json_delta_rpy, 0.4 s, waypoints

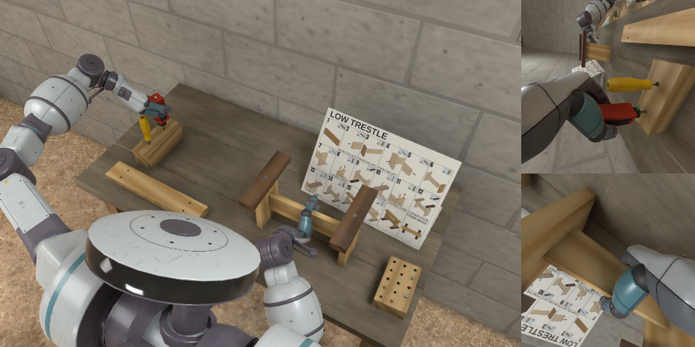R 676 20 99, 98 8 17, 17 2 -99, 24, tips 22 29 150, 30 80 151, 6 65 150. L 732 655 185, 69 -16 -71, 25 97 3, 45, tips 20 -24 153, 28 -89 154, 5 -90 154. Base. Camera -73 -300 1222, 53 36 -77, 51 -86 -4

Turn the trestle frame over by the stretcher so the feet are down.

{"right": {"position": {"x": 0.2, "y": 0.0, "z": 0.1}, "rotation": {"roll": -0.4, "pitch": 0.2, "yaw": 0.2}, "grip": 0.07, "thumb": {"thumb_x": 3.6, "thumb_y": 43.0, "thumb_z": -14.0}, "index": {"index_x": -0.6, "index_y": -15.0, "index_z": -3.1}, "middle": {"middle_x": 0.8, "middle_y": -9.0, "middle_z": -3.7}}, "left": {"position": {"x": -0.1, "y": 0.0, "z": 0.0}, "grip": 0.48, "thumb": {"thumb_x": 1.7, "thumb_y": 4.5, "thumb_z": -0.5}, "index": {"index_x": 2.0, "index_y": -7.6, "index_z": 0.1}, "middle": {"middle_x": 1.2, "middle_y": -6.6, "middle_z": 0.0}}}
